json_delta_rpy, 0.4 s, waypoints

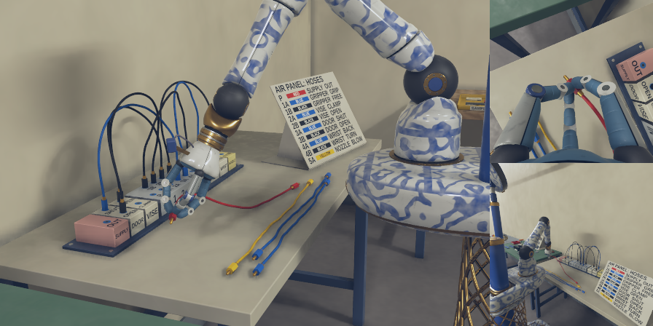R 553 276 123, 38 40 -84, 52 -84 -16, 1, tips 0 -3 140, 11 2 145, -11 2 145. Base. Camera 110 1279 530, 27 -92 -27, -96 -27 -3

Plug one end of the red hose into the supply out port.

{"arm": {"position": {"x": 33.4, "y": -15.0, "z": 0.7}, "rotation": {"roll": -13.4, "pitch": -8.7, "yaw": 9.7}, "grip": 0.06, "thumb": {"thumb_x": 0.0, "thumb_y": 8.6, "thumb_z": -5.7}, "index": {"index_x": -25.1, "index_y": -10.5, "index_z": -18.3}, "middle": {"middle_x": 24.8, "middle_y": -10.1, "middle_z": -18.2}}, "base": {"forward": -0.1, "left": 0.3, "turn_left": 0.0}}
